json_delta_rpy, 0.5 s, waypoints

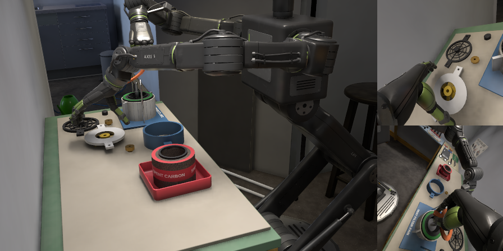R 430 -146 192, 0 0 -100, 12 99 0, 5, tips 15 31 125, 17 57 127, 7 45 63, -10 43 56, -22 42 51. L 613 6 68, 0 1 -100, -87 49 0, 96, tips 15 29 113, 22 -122 113, 4 -123 115, -12 -123 111, -29 -119 90. Base. Camera 672 1103 486, -26 -89 -38, -95 30 -4

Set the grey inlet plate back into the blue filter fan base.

{"right": {"position": {"x": 0.0, "y": -0.4, "z": 0.7}, "rotation": {"roll": 0.1, "pitch": -0.2, "yaw": 0.0}, "grip": 0.00, "thumb": {"thumb_x": 0.7, "thumb_y": 14.9, "thumb_z": -4.5}, "index": {"index_x": 2.2, "index_y": -15.8, "index_z": -5.8}, "middle": {"middle_x": -0.1, "middle_y": -0.4, "middle_z": 0.5}, "ring": {"ring_x": -0.1, "ring_y": 0.2, "ring_z": -0.3}, "little": {"little_x": 0.4, "little_y": 0.0, "little_z": 0.0}}, "left": {"position": {"x": -0.1, "y": -0.1, "z": -12.1}, "rotation": {"roll": 0.0, "pitch": -0.1, "yaw": -0.2}, "thumb": {"thumb_x": -0.2, "thumb_y": -0.2, "thumb_z": -0.8}, "index": {"index_x": -0.1, "index_y": 0.0, "index_z": 0.0}, "middle": {"middle_x": 0.0, "middle_y": 0.0, "middle_z": 0.1}, "ring": {"ring_x": 0.1, "ring_y": 0.0, "ring_z": -0.1}, "little": {"little_x": -0.1, "little_y": 0.2, "little_z": 0.2}}, "base": {"forward": 0.0, "left": 0.1, "turn_left": 0.0}}
